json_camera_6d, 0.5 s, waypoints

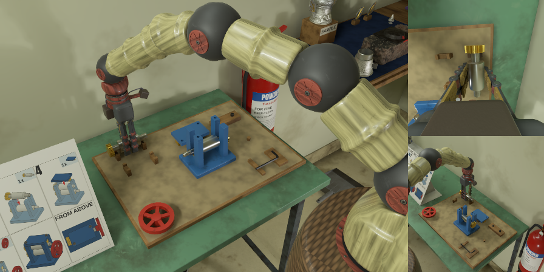R -245 25 1242, 2 75 66, -54 -54 65, 38. Base. Camera 880, -2 -76 -65
{"arm": {"position": [-0.245, 0.025, 1.242], "rotation": [-0.844, 0.367, -0.391, -0.536, -0.545, 0.645], "gripper": 0.038}, "base": [0.000, 0.000, 0.000]}

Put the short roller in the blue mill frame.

{"arm": {"position": [-0.205, -0.045, 1.173], "rotation": [-0.997, 0.064, -0.042, -0.074, -0.651, 0.755], "gripper": 0.001}, "base": [0.000, 0.000, 0.000]}
